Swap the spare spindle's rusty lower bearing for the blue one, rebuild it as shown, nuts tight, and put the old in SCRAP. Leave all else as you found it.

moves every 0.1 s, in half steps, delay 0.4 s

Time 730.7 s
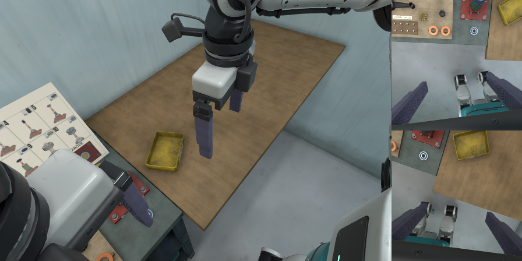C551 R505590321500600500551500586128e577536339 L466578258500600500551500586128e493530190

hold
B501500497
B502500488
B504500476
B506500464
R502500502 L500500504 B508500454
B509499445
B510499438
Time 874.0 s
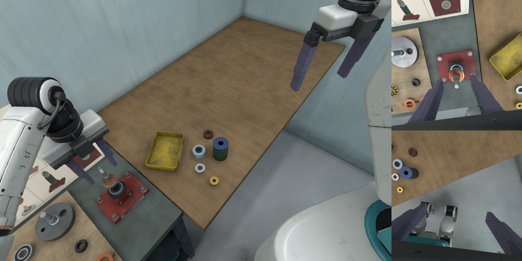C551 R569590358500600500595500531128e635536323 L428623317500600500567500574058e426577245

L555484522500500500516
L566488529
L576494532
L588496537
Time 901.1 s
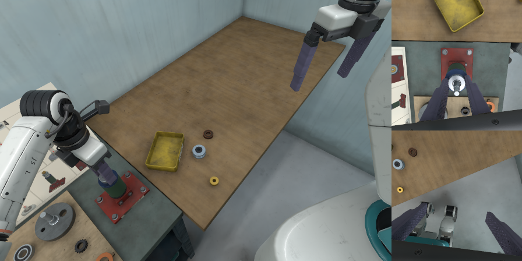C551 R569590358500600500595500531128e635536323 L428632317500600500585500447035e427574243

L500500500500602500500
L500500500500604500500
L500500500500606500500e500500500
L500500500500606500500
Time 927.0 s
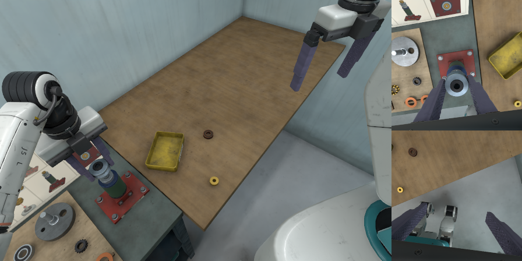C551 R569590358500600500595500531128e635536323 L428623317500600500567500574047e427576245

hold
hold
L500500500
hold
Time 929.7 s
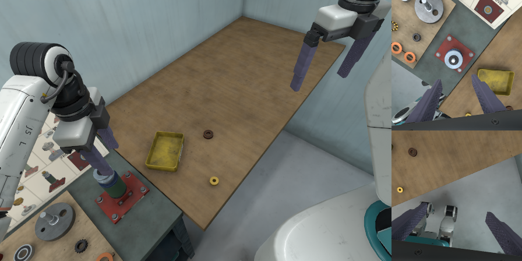C551 R569590358500600500595500531128e635536323 L440611319499600500487500599054e430568249

L600530511500426498500e528464533
L596536512500426498500e530468537
L592544512502424500500e533470541
L588554511502424500500e535472543
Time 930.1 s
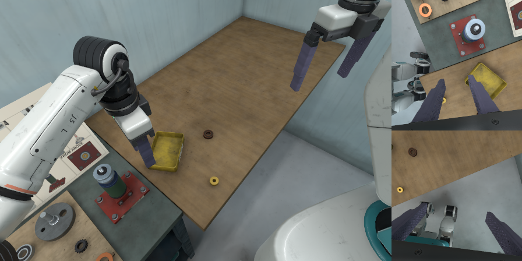C551 R569590358500600500595500531128e635536323 L461613322499600500435500576050e433562254

L582566511502424498500e537478546
L572576510502430498500e537486548
L559584508502446498500e533496549
L545588505502464498500e525506550
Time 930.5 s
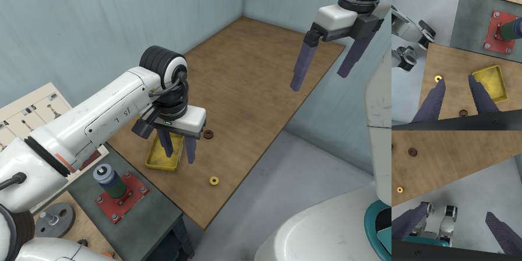C551 R569590358500600500595500531128e635536323 L483621324499600500404499527050e441554263

L529590505502484498500e517516546
L515580504
L506558501
L502534500
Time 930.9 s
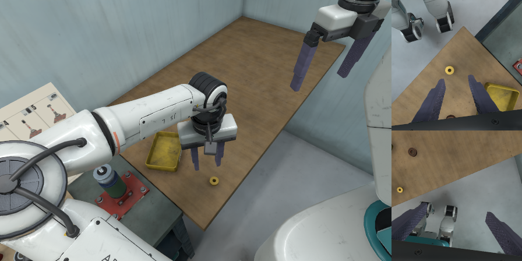C551 R569590358500600500595500531128e635536323 L499638326499600500403499477050e449550274

L500516500
hold
hold
hold
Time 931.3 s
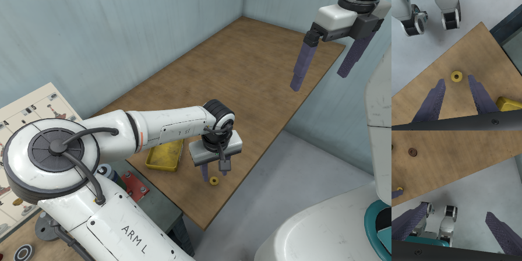C551 R569590358500600500595500531128e635536323 L503655327500600500405500470050e452554283

hold
L500510500
L500522500e495518511
L500530502e490532515
L498534502
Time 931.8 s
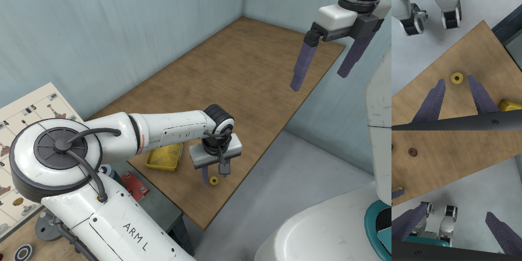C551 R569590358500600500595500531128e635536323 L503657327500600500405500470050e452555284

L498530500
L500520500
L500510500
hold
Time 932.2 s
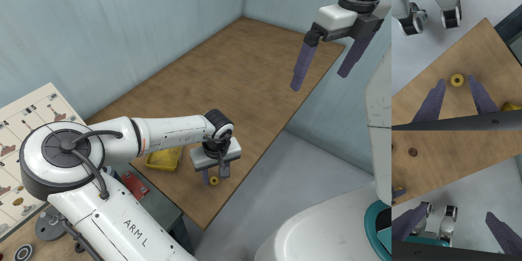C551 R569590358500600500595500531128e635536323 L503662327500600500405500470050e451559286

hold
L500500500500500500460
L500500500500500500460
L500500500500500500460
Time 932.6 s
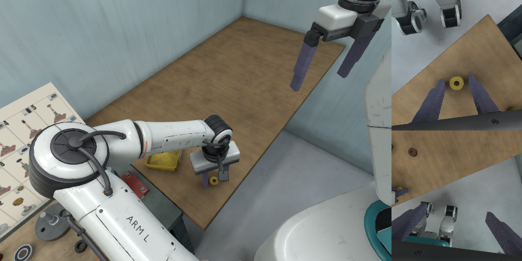C551 R569590358500600500595500531128e635536323 L503666327500600500405500470050e451561287

L502500500500500500460
hold
hold
hold
hold
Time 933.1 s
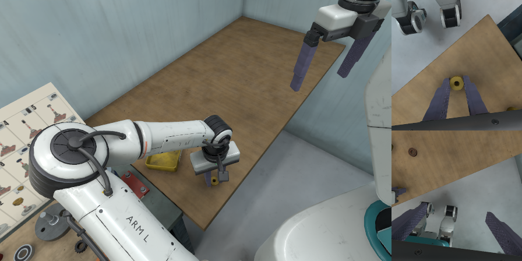C551 R569590358500600500595500531128e635536323 L503666327500600500405500470029e451561287

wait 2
L500480500
L498458500500496500500
L496434498500486500500
L492412499498472500500
L480400498498454500500
L467400495500440500500
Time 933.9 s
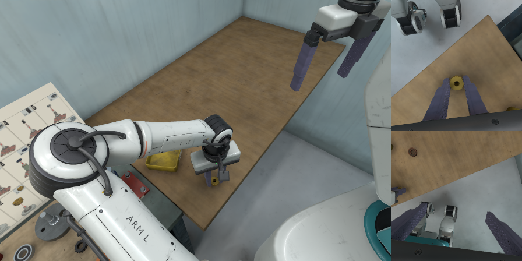C551 R569590358500600500595500531128e635536323 L503664327500600500405500470029e451560287

L453406493500436500500e491464437
L441412492498436500500e489474439
L429420492498436500500e474500444
L419430491498434502500e465520452
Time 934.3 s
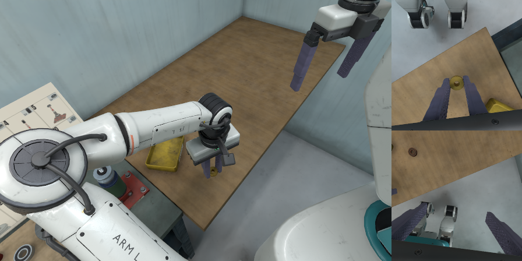C551 R569590358500600500595500531128e635536323 L500643327500600500417500445029e448552274

L408442490498434502500e465524456
L404452490498436502500e467526459
L400460489500436502500e472528465
L394468489500434502500
